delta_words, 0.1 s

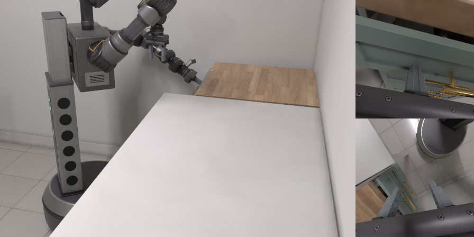R -98 595 2084, 0 100 0, -87 0 49, 60. L 165 867 2444, 81 54 -21, -25 0 -97, 0. Base. Camera 1596, 0 41 91, 100 -1 0

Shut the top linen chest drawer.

R right 0 L right 21 near 6 tipright 2 open 1 B500500500
